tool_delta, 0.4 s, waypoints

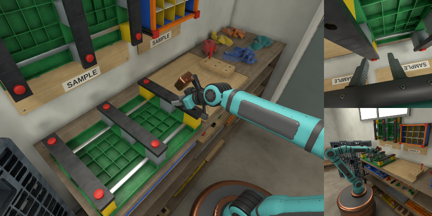R 76 614 679, -59 61 52, -66 0 -75, 42. Camera 788, 0 70 72, 100 -1 0

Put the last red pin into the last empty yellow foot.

R472348537500499500500
